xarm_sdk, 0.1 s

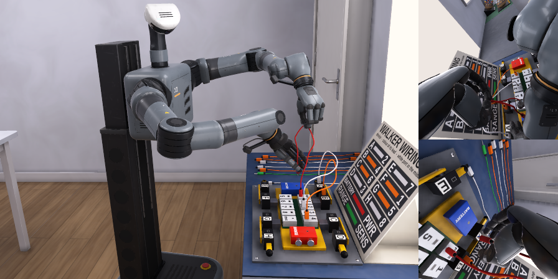R 559 -95 121, 70 -21 -69, 3 96 -27, 31, tips 16 23 123, 26 71 125, 6 71 125, -15 71 121. L 586 -91 261, 1 -1 -100, -53 85 -1, 0, tips 16 -38 108, 24 -49 109, 6 -45 63, -14 -43 56. Base. Camera 609 -1358 623, -26 92 -30, 97 26 -5
right.set_servo_cartesian([558.8, -95.1, 121.4, -158.6, 42.6, -167.0])
right.set_gripper_position(276)
right.move_thumb(16.5, 23.1, 123.3)
right.move_index(25.7, 70.5, 124.8)
right.move_middle(5.6, 71.0, 124.7)
right.move_ring(-14.7, 70.9, 120.7)
left.set_servo_cartesian([585.5, -90.9, 261.1, -179.2, -0.1, -148.0])
left.set_gripper_position(0)
left.move_thumb(16.4, -38.3, 107.6)
left.move_index(24.1, -49.0, 108.9)
left.move_middle(5.6, -45.1, 63.4)
left.move_ring(-13.6, -43.2, 56.4)
base.move(0.0, 0.0, 0.0)

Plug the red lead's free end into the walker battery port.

right.set_servo_cartesian([557.1, -95.5, 122.2, -158.7, 42.6, -167.0])
right.set_gripper_position(273)
right.move_thumb(16.6, 23.2, 123.3)
right.move_index(25.6, 70.6, 124.8)
right.move_middle(5.6, 71.7, 124.8)
right.move_ring(-14.9, 70.9, 120.6)
left.set_servo_cartesian([585.6, -90.8, 261.1, -179.2, -0.1, -148.0])
left.move_thumb(18.6, -48.6, 102.4)
left.move_index(23.2, -38.7, 101.1)
left.move_middle(5.6, -45.1, 63.3)
left.move_ring(-13.5, -43.3, 56.4)
